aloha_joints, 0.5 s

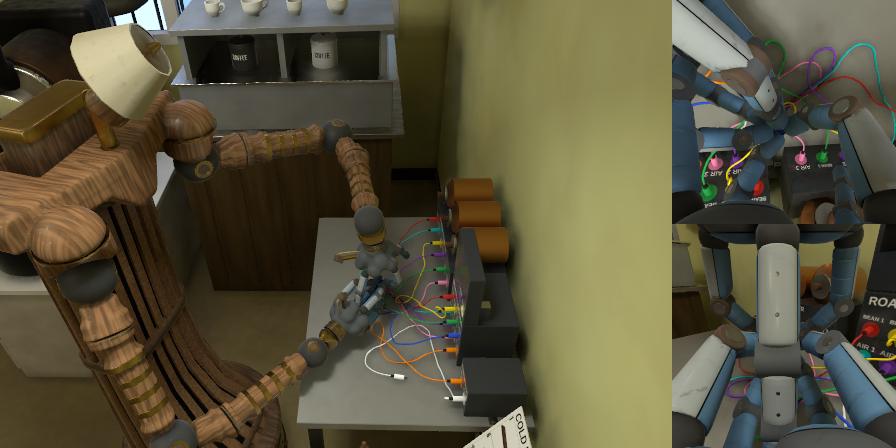R joints 44 33 -99 101 -45 7 -147, 624 230 128, 40 91 10, 67 -22 -71, 8, tips 0 -17 178, 14 0 179, 0 11 178, -12 1 180. L joints 51 83 -95 116 72 -97 41, 633 256 134, 9 20 -98, -91 41 0, 6, tips 0 13 163, 116 0 177, 0 -13 164, -117 0 177. Torso joints 350. Base. Camera 915 -870 1328, -27 72 -64, 95 31 -5
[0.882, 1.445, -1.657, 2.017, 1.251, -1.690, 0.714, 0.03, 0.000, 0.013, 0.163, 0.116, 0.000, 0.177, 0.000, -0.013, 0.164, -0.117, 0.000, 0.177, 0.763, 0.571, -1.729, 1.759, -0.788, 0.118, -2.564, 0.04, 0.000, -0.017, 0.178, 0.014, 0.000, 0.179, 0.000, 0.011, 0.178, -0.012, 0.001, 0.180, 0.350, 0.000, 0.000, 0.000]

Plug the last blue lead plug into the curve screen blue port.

[0.880, 1.445, -1.657, 2.018, 1.251, -1.691, 0.716, 0.13, 0.000, 0.023, 0.163, 0.133, 0.000, 0.168, 0.000, -0.024, 0.163, -0.133, 0.000, 0.168, 0.759, 0.573, -1.728, 1.758, -0.787, 0.117, -2.563, 0.00, 0.000, -0.004, 0.171, -0.009, 0.000, 0.165, 0.000, -0.011, 0.165, 0.012, -0.001, 0.165, 0.350, 0.000, 0.000, 0.000]
